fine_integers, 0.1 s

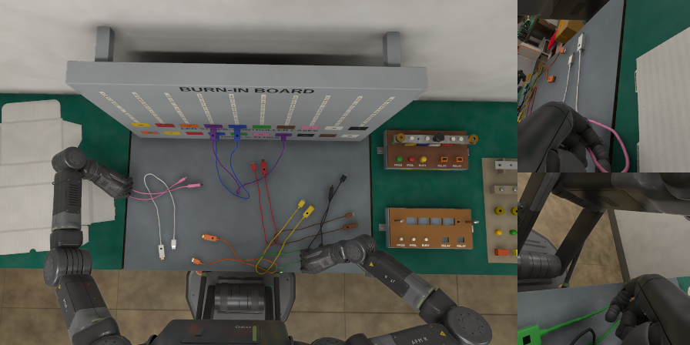R 204 -244 26, 25 23 -94, -68 74 0, 16, tips 18 25 106, 17 69 107, 6 43 74, -10 40 66, -21 39 59. L 426 365 4, 22 -27 -94, 77 64 0, 0, tips 16 -42 107, 19 -51 108, 7 -45 63, -10 -43 56, -22 -42 51. Base. Camera 308 -67 1275, 13 -1 -99, 1 -100 1
20412,-24397,2554,-10207,26195,1781,1574,1753,2543,10629,1706,6890,10749,639,4343,7423,-973,4040,6610,-2112,3944,5920,42616,36455,397,12004,25490,-2147,0,1627,-4167,10707,1915,-5074,10829,663,-4486,6258,-1007,-4316,5583,-2179,-4175,5098,0,0,0

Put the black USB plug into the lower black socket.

21367,-25187,3989,-10048,26130,1830,1604,1744,2522,10634,1688,6969,10785,640,4366,7430,-975,4000,6585,-2088,3945,5921,42635,36436,395,12004,25488,-2139,0,1967,-5525,9801,2268,-3757,9887,662,-4489,6252,-1023,-4345,5561,-2111,-4089,5182,3,-1,-3
